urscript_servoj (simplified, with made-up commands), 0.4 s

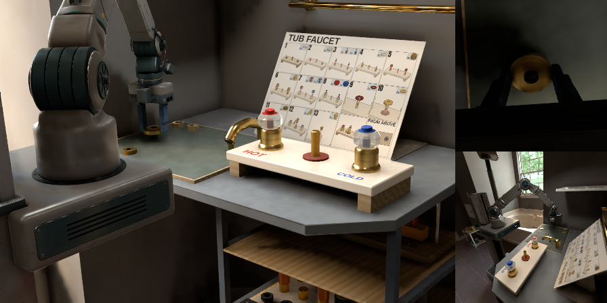R joints -38 51 -2 87 3 43 17, 527 350 46, 0 0 -100, 31 -95 0, 52. Torso joints 569. Base. Camera -558 -961 496, 69 66 -30, 68 -73 -4
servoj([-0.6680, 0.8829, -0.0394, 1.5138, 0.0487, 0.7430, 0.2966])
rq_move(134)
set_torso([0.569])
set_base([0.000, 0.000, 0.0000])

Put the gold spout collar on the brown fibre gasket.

servoj([-0.5332, 0.7103, -0.0457, 1.7089, 0.0580, 0.7222, 0.2099])
rq_move(157)
set_base([0.000, 0.000, -0.0002])
